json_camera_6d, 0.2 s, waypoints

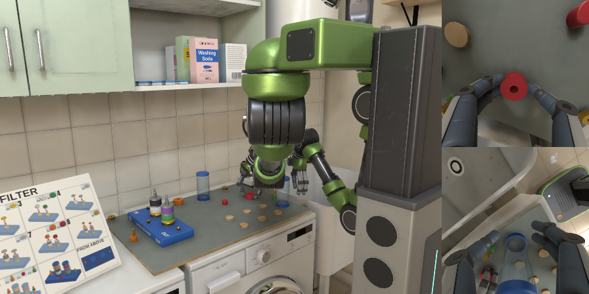R 324 173 1373, 2 98 21, 13 21 -97, 52, tips 0 -35 145, 12 34 147, -12 34 146. L 130 211 1465, 2 98 20, -89 -7 45, 35, tips 0 26 145, 12 -25 147, -12 -27 147. Base. Camera 546, -3 -98 -21
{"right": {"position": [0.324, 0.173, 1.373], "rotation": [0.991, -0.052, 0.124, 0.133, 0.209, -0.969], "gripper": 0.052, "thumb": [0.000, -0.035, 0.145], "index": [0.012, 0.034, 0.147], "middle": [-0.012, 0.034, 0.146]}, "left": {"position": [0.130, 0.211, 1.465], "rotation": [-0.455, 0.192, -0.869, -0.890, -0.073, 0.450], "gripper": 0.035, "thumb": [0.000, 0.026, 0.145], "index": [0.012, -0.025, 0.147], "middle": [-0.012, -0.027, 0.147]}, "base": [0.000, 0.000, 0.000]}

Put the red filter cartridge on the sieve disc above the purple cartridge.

{"right": {"position": [0.324, 0.173, 1.373], "rotation": [0.991, -0.053, 0.124, 0.133, 0.209, -0.969], "gripper": 0.053, "thumb": [0.000, -0.035, 0.145], "index": [0.012, 0.035, 0.147], "middle": [-0.012, 0.035, 0.146]}, "left": {"position": [0.125, 0.205, 1.458], "rotation": [-0.455, 0.192, -0.869, -0.890, -0.073, 0.450], "gripper": 0.018, "thumb": [0.000, 0.004, 0.137], "index": [0.012, -0.009, 0.141], "middle": [-0.012, -0.009, 0.141]}, "base": [0.000, 0.000, 0.000]}
